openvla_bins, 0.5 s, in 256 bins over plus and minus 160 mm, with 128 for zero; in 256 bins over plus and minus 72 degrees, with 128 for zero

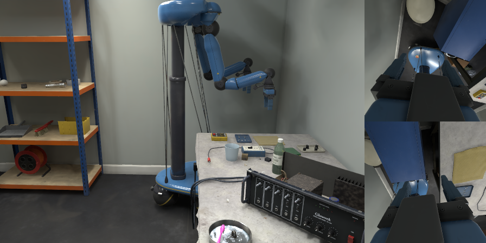R 577 -99 2004, 4 96 27, 1 27 -96, 80. L 519 -251 2416, 0 96 28, 13 28 -95, 94. Base. Camera 1393, 0 -96 -28

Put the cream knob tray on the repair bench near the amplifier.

144 124 68 123 163 128 43 128 128 128 128 128 128 255 128 128 128
